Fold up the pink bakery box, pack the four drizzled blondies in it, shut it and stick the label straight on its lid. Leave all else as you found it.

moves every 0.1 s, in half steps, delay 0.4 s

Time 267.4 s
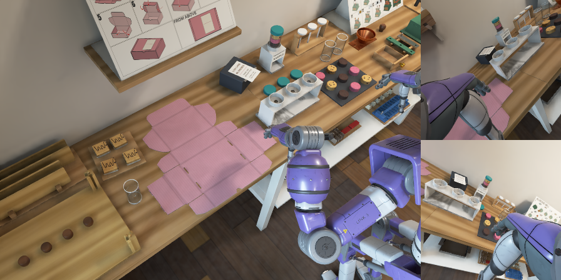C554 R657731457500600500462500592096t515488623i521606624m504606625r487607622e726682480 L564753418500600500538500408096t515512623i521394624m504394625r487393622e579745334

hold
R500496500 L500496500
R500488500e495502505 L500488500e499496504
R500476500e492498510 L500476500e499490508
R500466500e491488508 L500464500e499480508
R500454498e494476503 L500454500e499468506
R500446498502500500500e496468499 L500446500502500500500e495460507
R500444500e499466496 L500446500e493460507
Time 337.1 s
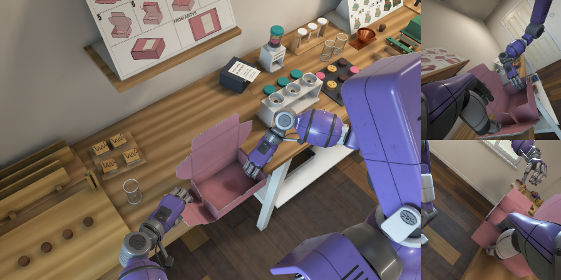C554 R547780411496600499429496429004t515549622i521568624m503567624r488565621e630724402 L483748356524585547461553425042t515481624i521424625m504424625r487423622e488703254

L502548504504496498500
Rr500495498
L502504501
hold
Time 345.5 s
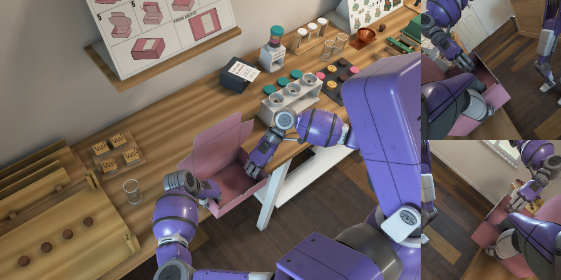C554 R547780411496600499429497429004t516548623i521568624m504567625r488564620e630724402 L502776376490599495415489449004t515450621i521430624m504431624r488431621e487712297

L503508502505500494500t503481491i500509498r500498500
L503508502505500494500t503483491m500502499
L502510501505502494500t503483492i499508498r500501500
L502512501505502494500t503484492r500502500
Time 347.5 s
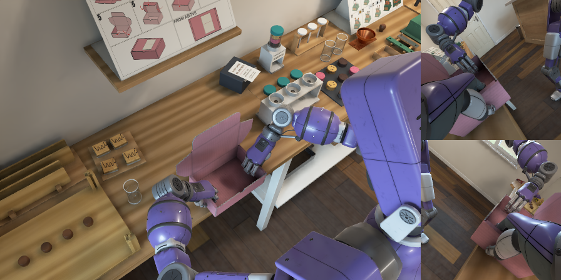C554 R545779414497600499429497429005t516548623i521568625m504567625r488564620e627723403 L499778378502600503414503448004t516449622i521429625m504430624r488431621e489715296

R494506508 L494506508
hold
hold
Rt500515493i499490497m500496499r500494497 L500502500t500490496i499509498m500504499
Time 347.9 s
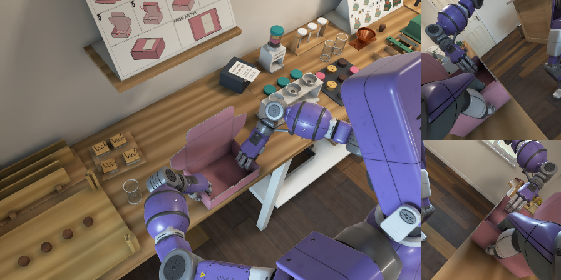C554 R541779420497600499429497429004t516549623i521568625m504567625r488564620e619721403 L495778384502600503414503448004t516449622i521429625m504430624r487432622e490715304

R499502502t500505498i500497499m500499500r500498499 Lt500497499i500503500m500501500r500501500
R499500502t500499500i500501500m500501500r500501500 L500500500t500501500i500499500m500499500r500499500
R499494502t500499500m500501500r500501500 L497494500t500501500i500499500m500499500r500498500
R500468500t500498500i500502500m500502500r500502500 L500472500t500502500i500498500m500498500r500498500
R502440501t500498500i500502500m500502500r500502500 L500444500t500502500i500498500m500498500r500497500
R503420500t500492500i500506500m500506500r500506500 L501426498t500509500i500494500m500494500r500494500e478468486
R510416497500502500500t499479501i500511501m500511500r500511501 L501422496498498499500t499523501i500487500m500489500r500489500e476466482
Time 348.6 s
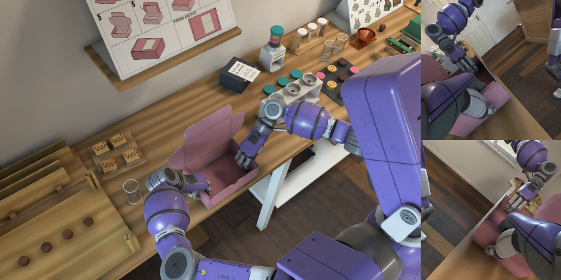C554 R540779420497600499429497429006t516548623i521569625m504568625r488565620e617720403 L494778384502600503414503448005t516450623i521428625m504430624r487432622e491714305

R534418498502514501500t499472501i500516501m500515500r500515501 L500420483500488500500t499532502i500483500m500484501r500486500e473468460
R561428499502526501500t499472501i500517500m500516500r500517501 L502422464502476501500t499529502i500486501m500485501r500487500
R588434496502534501500t500482500i500510500m500510500r500511500 L503420440503462502500t500519500i500494500m500492500r500494500
R602440497502538501500i500503500m500503500r500504500 L506426422503452502500t500509500i499500500m500499500r500499500
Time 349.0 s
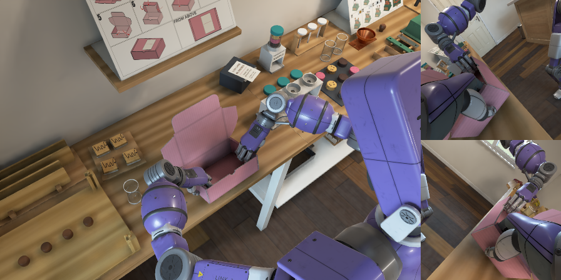C554 R540770421497600499429497429011t516546624i521572625m504570625r488568620e620718406 L494770384501600503414503448011t516452623i521425625m504427624r487429622e488711303

R608442496503542502500i500498500m501498500r500499500 L507424415505446504500i500503500m500503500r500503500
R610440497503544502500t500498500i500496500m501496500r500497500e640442480 L508422413503446502500i500504500m500504500
R608442496502542501500i500496500m500496500r500497500e633422473 L509426419503448502500i500504500m500504500
R607442498502542501500i500496500m500496500e630400463 L508430426503450502500i500505500m500504500
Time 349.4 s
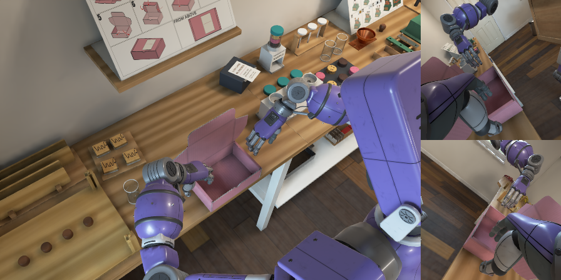C554 R552752421496600502418498442061t515514625i521591626m503589625r488587622e639715408 L494751377499600504425502434063t515486625i521407626m504409625r487413622e482703289

R592450497503536500500i500495500m500498500e610386460 L508448443502462501500i500504500m500503500
R580456497503532500500e586368459 L505468461500476500500i500504500
R570460500502528501500 L499476474500484500500m500501500
R563466500502524501500 L499488484500490500500
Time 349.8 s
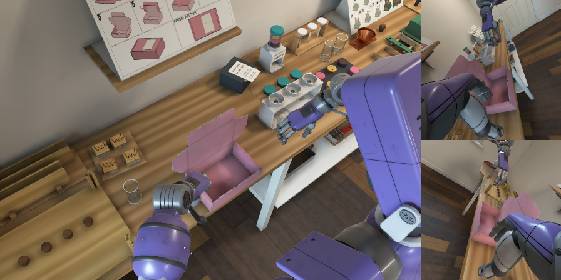C554 R573740420495600506406498467062t515511625i521589626m504586625r488586622e669703404 L495736361494600506451503413063t515490625i521411625m504413625r487415622e481690262

R549472502503520500500
R529482502
hold
hold
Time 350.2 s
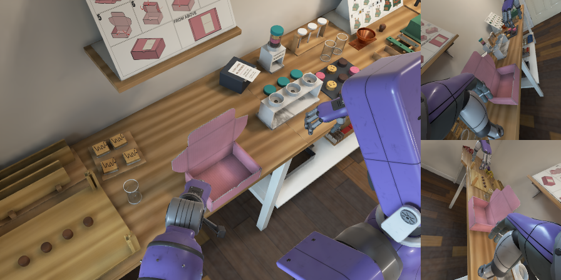C554 R594729420496599509400497495059t515510625i521584626m504584625r488584622e689673395 L496725349491599506476504403058t515490625i521416625m504416625r487416622e484680250

hold
hold
hold
L500500500
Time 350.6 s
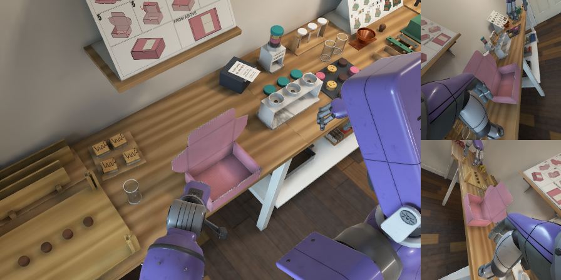C554 R600725420497599511400497504059t515510625i521583626m504584625r488584622e691655389 L496725349491599506478504403058t515490625i521417625m504416625r487416622e484679249

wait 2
B501501500
B508505500
R499500502 L498500499 B520513501
B532521502
R489502504 L489506504498500499500 B541528502
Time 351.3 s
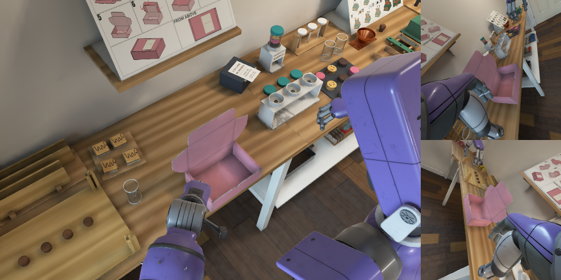C554 R600725420497599511400497504059t515510625i521583626m504584625r488584622e691655389 L496725349491599506478504403058t515490625i521417625m504416625r487416622e484679249

B546531502
B547532502
B545530502
L503498500 B540526502
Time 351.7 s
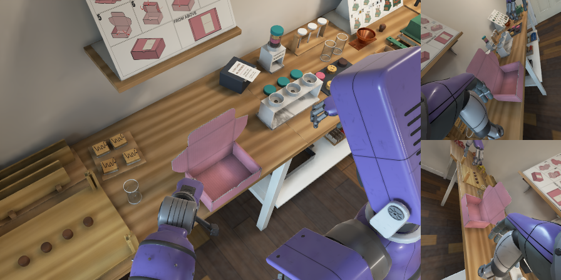C554 R595724422497599511400496504059t515510625i521583626m504584625r488584622e682655392 L491724350490599506478504403058t515490625i521417625m504416625r487416622e476679252

B531520502
B519513501
B507505500
hold
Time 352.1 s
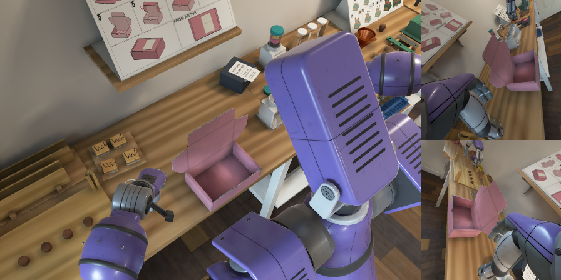C554 R568725430497599511400497503059t515510625i521583626m504584625r488584622e659655400 L464725358490599505479503402058t515490625i521417625m504416625r487416622e454679259

hold
hold
hold
hold
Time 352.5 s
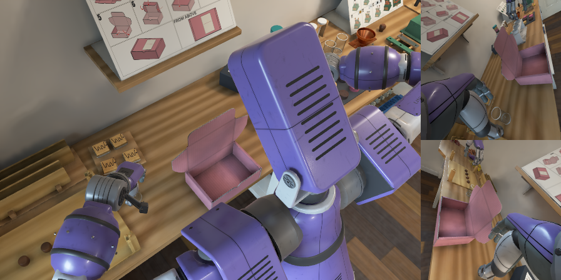C554 R556725434498599511400497503059t515510625i521583626m504584625r488584622e648655405 L453725362491599505479503402058t515490625i521417625m504416625r487416622e443679262

hold
hold
hold
hold
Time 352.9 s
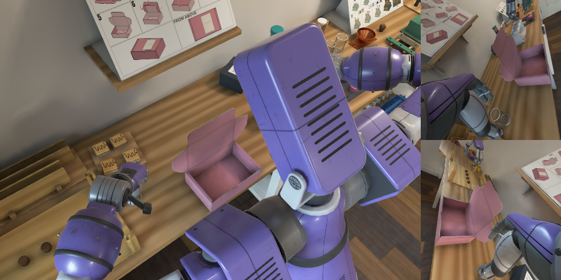C554 R558725434497599511400497503059t515510625i521583626m504584625r488584622e649655404 L454725362490599505479503402058t515490625i521417625m504416625r487416622e444679262

R500504500 L500504500
R500518500498500499500e496512505 L500518500498500499500e498514503
R500538500497500498500e491518508 L500538500497500498500e494530505
R498552499e487522507 L500554500497500498500e492536504
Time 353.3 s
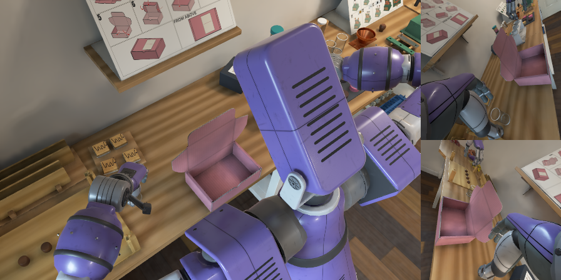C554 R558725434497599511400497503059t515510625i521583626m504584625r488584622e649655404 L454725362490599505479503402058t515490625i521417625m504416625r487416622e444679262

R500550500500500500500e490522503 L500550500e493532499
R500540500e493522499 L500540500e496524499
R500532500e494520495 L500532500502500501500e496518499
R500528500502500501500e497524490 L500526500503500502500e497514498
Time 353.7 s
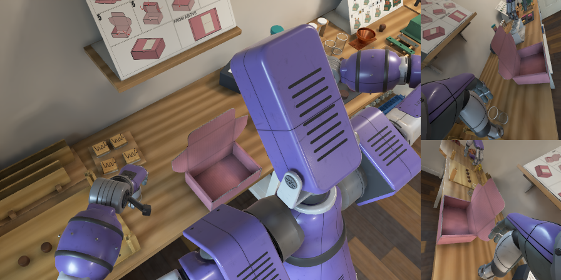C554 R558730434499600509400498503059t515510625i521583626m504584625r488584622e648658406 L454730361492600504479502402058t515490625i521417625m504416625r487416622e443683263

R500520500503500502500e501528486 L500518500e500508497
R500502500e505518486 L500502500503500502500
L500496500
hold
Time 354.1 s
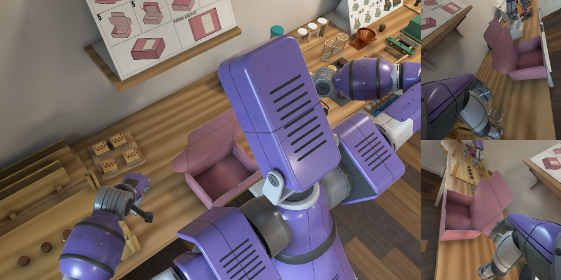C554 R558738434499600509400498503059t515510625i521583626m504584625r488584622e646663406 L454738361492600504479502402058t515490625i521417625m504416625r487416622e442688263

hold
R500502500500500500500
L495504506500498500500t500499500i500501500m500502500r500502500
L478510531500490500500t500495500i500503500
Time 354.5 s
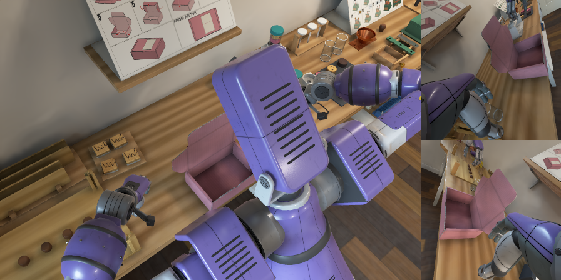C554 R558741434497599511400497503059t515510625i521583626m504584625r488584622e646666403 L454741361490599506479504402058t515490625i521417625m504416625r487416622e442689262

L458516561498480499500t500499500i500501500
L440524588498470499500t500494500i500504500m500502500
L431528603500464500500t500501500i500499500m499500500
L428528609499462502500i500499500m499500500
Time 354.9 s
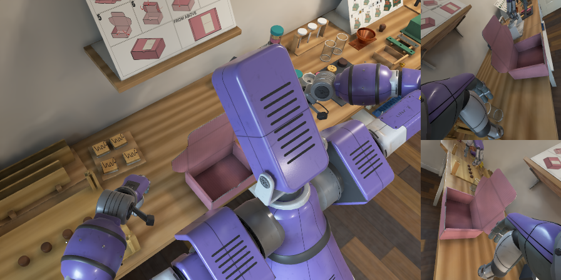C554 R558741434497599511400497503059t515510625i521583626m504584625r488584622e646666403 L454741362490599506479503402058t515490625i521417625m504416625r487416622e441690263

L428528609499462502500m500499500
L430530607499464502500
L429536605499464502500
L434554598500468503500
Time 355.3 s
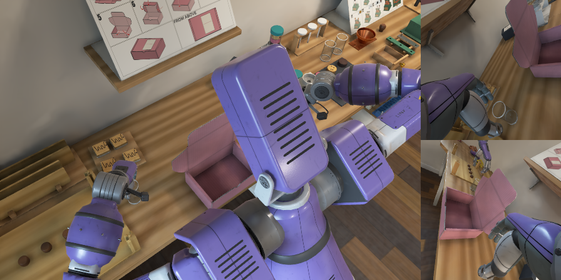C554 R558741434497599511400497503059t515510625i521583626m504584625r488584622e646666403 L442746379491600503499503400051t515485625i521420625m504419625r487417622e437716281

L445568581500474503500
L458570561500480503500
L469554540500486503500
L483532519
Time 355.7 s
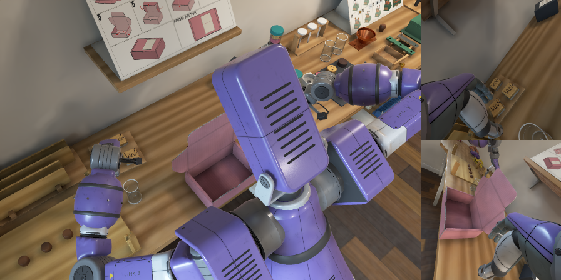C554 R558741434497599511400497503059t515510625i521583626m504584625r488584622e646666403 L427752402491600499526501403055t515488625i521418625m504418625r487417622e438727308

hold
hold
L500504500t500501500
L500524500t500503500i500498500m500498500r500498500
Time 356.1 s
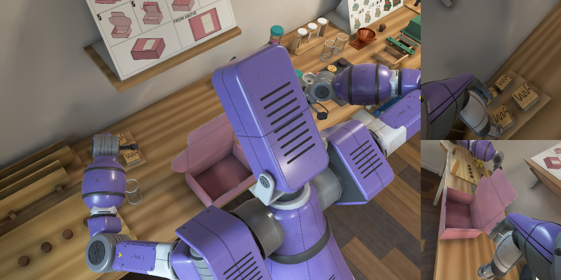C554 R558741434497599511400497503059t515510625i521583626m504584625r488584622e646666403 L418765415491600496540500408055t515488625i521418625m504418625r487417622e442731322

L500542500
L500542500i500498500
L500530500
L500524500
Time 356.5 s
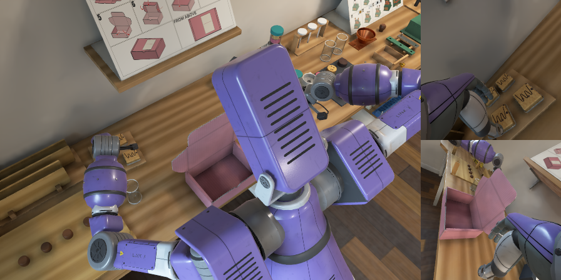C554 R558741434497599511400497503059t515510625i521583626m504584625r488584622e646666403 L417766416490599497541501409055t515488625i521418625m504418625r487417622e442732322

L500522500
L500522500
L500520500
L501512498
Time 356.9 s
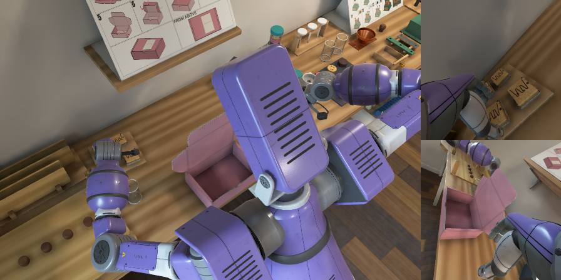C554 R558741434497599511400497503059t515510625i521583626m504584625r488584622e646666403 L417775416490599497541501409059t515490625i521416625m504416625r487416622e444735322

hold
L500500500
hold
hold
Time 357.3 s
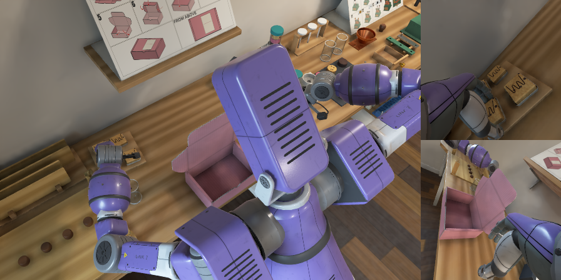C554 R558741434497599511400497503059t515510625i521583626m504584625r488584622e646666403 L417779416490599497541501409059t515490625i521416625m504416625r487416622e445736322

hold
hold
L502498501
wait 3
Lt500495500i500505500m500506500r500506500
Lt500490500i500511500m500511500r500511500
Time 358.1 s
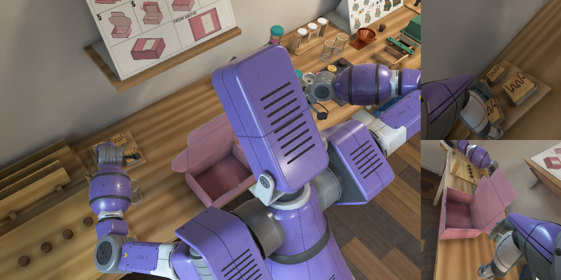C554 R558741434497599511400497503059t515510625i521583626m504584625r488584622e646666403 L417779416490599497541501409059t515490625i521416625m504416625r487416622e445736322

Lt500489500i500512500m500512500r500512500
Lt500500499i500499500m500499500r500504500
Lt500495499i500499499m500498499
Lt500494499
Lt500493500i500503500m500502500r500502499
Li500504500
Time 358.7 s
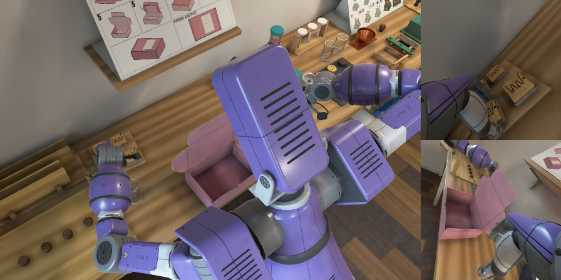C554 R558741434497599511400497503059t515510625i521583626m504584625r488584622e646666403 L417779416490599497541501409049t515487625i521423626m504423626r487424622e445736322

L500490500m500503500
L500472500i500504500
L504454495500502500500t500494499
L511444489500508500500
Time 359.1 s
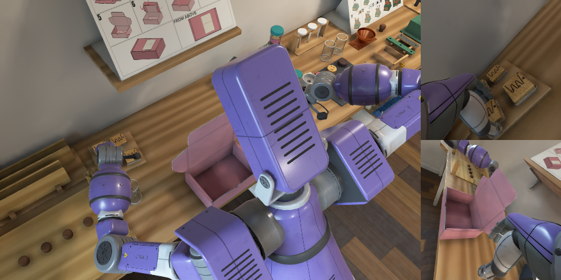C554 R558741434497599511400497503059t515510625i521583626m504584625r488584622e646666403 L417779416490599497541501409048t516485624i521421625m504422625r487424622e445736322

L523432477500518500500e476474472
L534412463500526500500e469464458
R500500500 L550416445498538499500
L568434429498552499500
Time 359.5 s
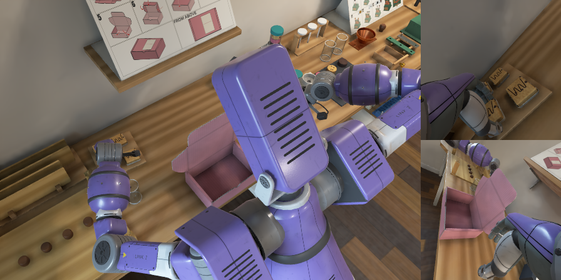C554 R558741434497599511400497503059t515510625i521583626m504584625r488584622e646666403 L418774416490599497540501409046t516485625i521423626m504423625r487425621e444735321

L578464419498562499500
L583484412498568499500t499495500i500504500m500503500
L584496411498570499500
L584502411497570498500
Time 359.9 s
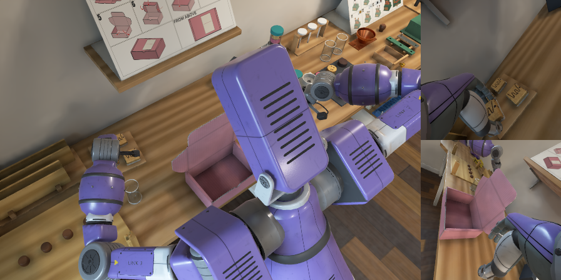C554 R558741434497599511400497503059t515510625i521583626m504584625r488584622e646666403 L425757408489599499522502403045t516483624i521423626m504424625r487425621e439729313

L587502413497570498500
L592502417498570499500
L599504440498562499500t500494499i500503499
L612508476497552498500
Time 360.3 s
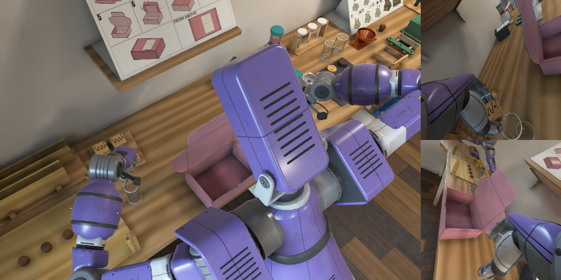C554 R558741434497599511400497503059t515510625i521583626m504584625r488584622e646667403 L442752390489599504475501403044t515483624i521424626m504425625r487425621e437724295

L615512518498536496500
L608514556500520497500
L600516577
L598516583
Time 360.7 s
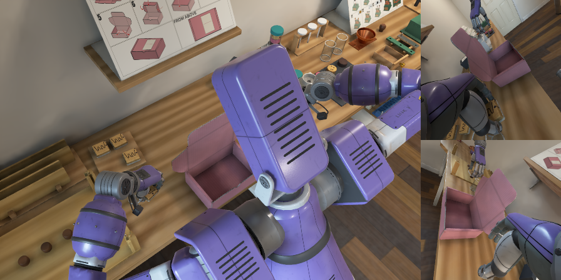C554 R558741434497599511400497503059t515510625i521583626m504584625r488584622e646667403 L461753374491599508433500426043t515483625i521425626m504425625r487425621e437719284

L595514583501500498500
L595514583
L593514582
L592514581
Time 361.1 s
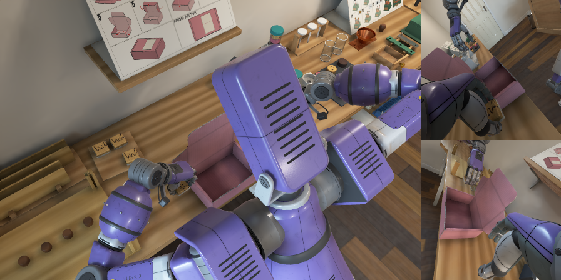C554 R558741434497599511400497503059t515510625i521583626m504584625r488584622e646666403 L485756384494600508421500439043t515483624i521425625m504425625r487425621e440731303

L581512572
L564510557
L542508537
L518504516
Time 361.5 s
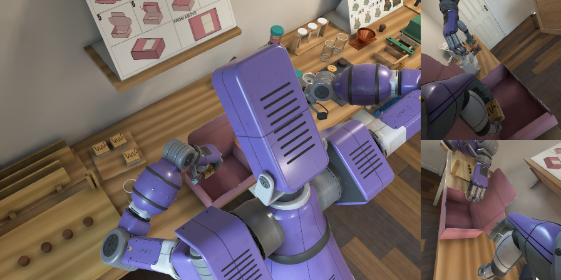C554 R558741434498599511400497503059t515510625i521583626m504584625r488584622e646666403 L505759401494600508421500439043t515482624i521425625m504425625r487425621e450739328

hold
hold
L498500499501500498500
hold
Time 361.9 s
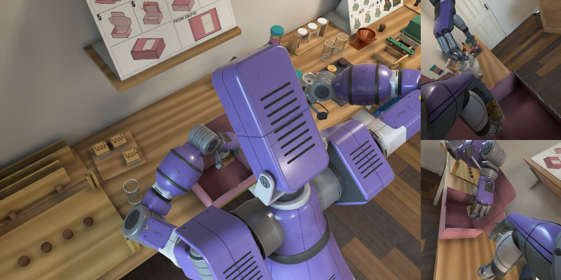C554 R558741434497599511400497503059t515510625i521583626m504584625r488584622e646666403 L519761414494600508421500439042t515482624i521425625m504425625r487425621e460741343

hold
L495524504503500500500
L492548507
L495556504t501495499m500502499
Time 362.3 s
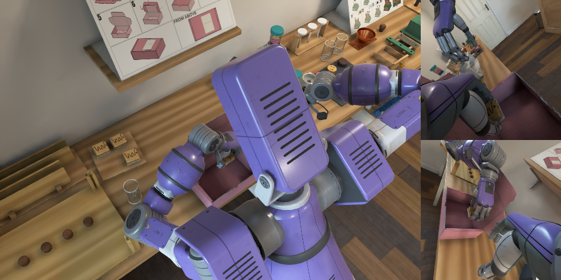C554 R558741434497599511400497503059t515510625i521583626m504584625r488584622e646667403 L520761414495600509421501439042t515482624i521425625m504425625r487425621e460741343

L496548502
L497544500
L500538500
L500530500
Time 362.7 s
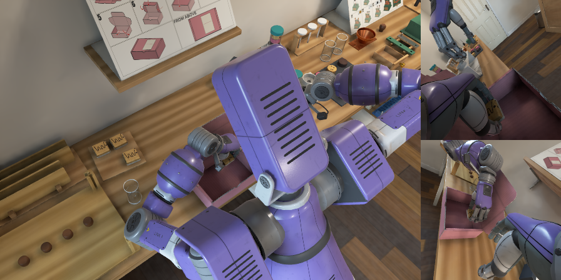C554 R558741434497599511400497503059t515510625i521583626m504584625r488584622e646667403 L519766415495599510421502439042t515482624i521425625m504425625r487425621e460743341

L500522500
L500516500
L500514500
L500508500
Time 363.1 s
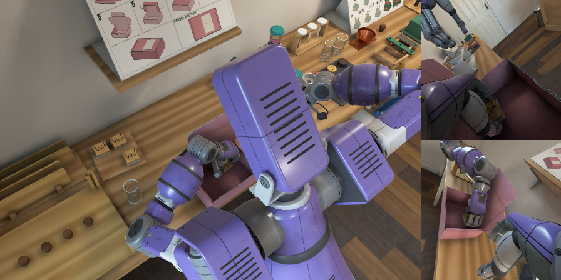C554 R558741434497599511400497503059t515510625i521583626m504584625r488584622e646667403 L518776415495599510421502439042t516482624i521425625m504425625r487426621e462746337

L500502500
hold
hold
Lt500498500i500502500m500501500
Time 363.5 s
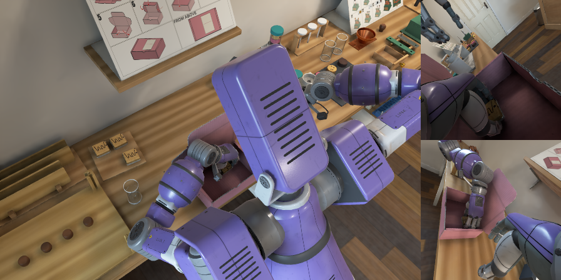C554 R558741434497599511400497503059t515510625i521583626m504584625r488584622e646667403 L518780415495599510421502439042t516482624i521425625m504425625r487426621e462748336

Lt500501500i500501500m500501500
Li500499500m500499500r500499500
L500500500t500501500i500498500m500498500r500498500
Lt500502500i500497500m500497500r500497500
Lt500503500i500497500m500497500r500496500
Lt500504500i500496500m500496500r500496500
Lt500502500m500496500r500495500
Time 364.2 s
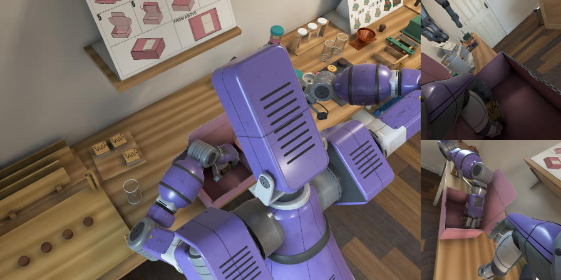C554 R558741434497599511400497503059t515510625i521583626m504584625r488584622e646667403 L518780415495599510421502439044t516484624i521425625m504425625r487426621e463748336

hold
Lt500501500i500499500
L500486500
L500460500
